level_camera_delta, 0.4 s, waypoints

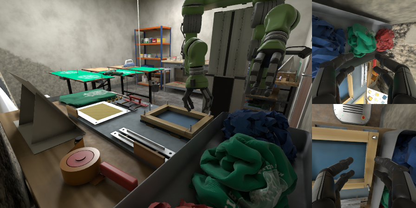R 187 248 638, 10 99 -10, 81 -14 -57, 50, tips 18 -33 147, 18 33 147, -18 33 147, -18 -33 147. L 306 103 437, -42 76 -49, -50 -65 -58, 49, tips 18 33 146, 18 -32 146, -18 -32 146, -18 33 146. Base. Camera 356, 0 33 94, 100 1 0

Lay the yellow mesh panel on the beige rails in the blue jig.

R369500571487451504501t500500500i500500500m500500500r500499500 L492499506502500500501t500500500i500500500m500500500r500500500 B500500500
